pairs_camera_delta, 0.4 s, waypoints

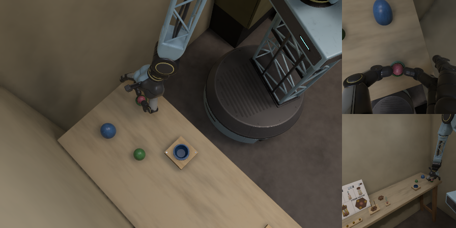R -114 -59 1093, -36 39 85, -44 -87 21, 22, tips 0 -26 158, 30 94 176, 0 19 161, -30 94 176. Camera 1909, 0 -30 -95

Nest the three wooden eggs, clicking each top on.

position x=+0 y=-2 z=-30 rotation rx=+0.0 ry=+0.1 rz=+0.5 grip=+22 thumb thumb_x=+0 thumb_y=-11 thumb_z=+1 index index_x=+0 index_y=+17 index_z=-9 middle middle_x=+0 middle_y=+14 middle_z=-1 ring ring_x=+0 ring_y=+17 ring_z=-9
